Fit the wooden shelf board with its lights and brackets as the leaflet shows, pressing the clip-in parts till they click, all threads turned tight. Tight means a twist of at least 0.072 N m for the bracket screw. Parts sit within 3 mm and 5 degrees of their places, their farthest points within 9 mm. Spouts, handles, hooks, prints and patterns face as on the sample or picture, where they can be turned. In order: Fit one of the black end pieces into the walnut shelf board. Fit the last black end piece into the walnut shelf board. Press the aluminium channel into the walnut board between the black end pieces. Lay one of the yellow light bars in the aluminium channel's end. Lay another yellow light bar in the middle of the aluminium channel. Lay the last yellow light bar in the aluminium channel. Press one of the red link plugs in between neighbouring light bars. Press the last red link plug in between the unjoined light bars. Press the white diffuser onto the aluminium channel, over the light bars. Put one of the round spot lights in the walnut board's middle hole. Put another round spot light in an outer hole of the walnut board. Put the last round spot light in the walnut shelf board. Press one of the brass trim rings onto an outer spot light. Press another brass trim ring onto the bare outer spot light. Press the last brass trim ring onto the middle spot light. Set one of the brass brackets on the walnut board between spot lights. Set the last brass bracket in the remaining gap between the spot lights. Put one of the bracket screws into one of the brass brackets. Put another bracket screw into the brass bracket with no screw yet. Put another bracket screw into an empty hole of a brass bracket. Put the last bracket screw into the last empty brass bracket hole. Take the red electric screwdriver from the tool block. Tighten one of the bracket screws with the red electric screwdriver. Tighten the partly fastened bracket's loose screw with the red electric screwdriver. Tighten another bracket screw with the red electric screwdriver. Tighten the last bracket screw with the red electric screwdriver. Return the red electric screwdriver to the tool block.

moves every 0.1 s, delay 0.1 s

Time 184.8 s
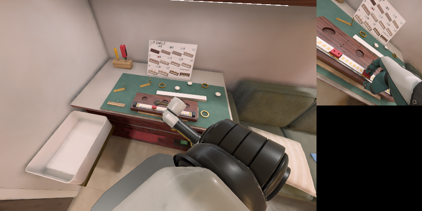C552 R524657361500600501521499598024t515527624i524566625m506566624r490541566l478539559e569624275 E462552

R500520495i500500501
hold
hold
R500513496495500500500m500501502
R500507497496500500500
R500501498498500500500
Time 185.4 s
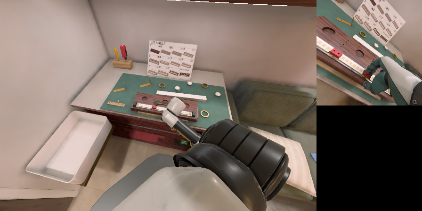C552 R524657361500600501521499598023t515527624i523565625m506565625r490541566l479540559e569624275 E462552

R500494500t500494500i500508501m500508502
R502486504499500500500t500486500i500518501m500518501
R504479512i500516500m500518500
R511481527500499500500t500492500i500507499m500507499
R518488542i500499499
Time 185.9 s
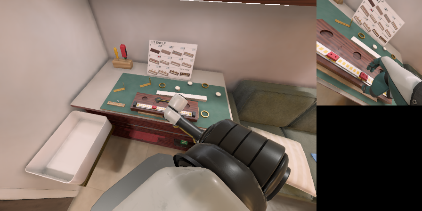C552 R526651365500600500520500598053t515514624i524582626m506583626r490541566l479540559e575619282 E462552

R523494552500498500500m500497499
R523497553
R523498552500498500500
R522498552
R522499552
